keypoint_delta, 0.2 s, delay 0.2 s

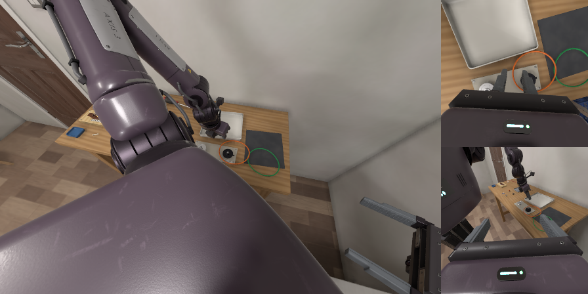R 277 327 27, -73 30 62, 66 4 75, 110. L -1 532 415, 23 93 27, 86 -7 -50, 32. Camera 1427, 0 84 55, 100 0 0

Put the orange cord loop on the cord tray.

R500500500500500500500500500 L510510493475510498471504490
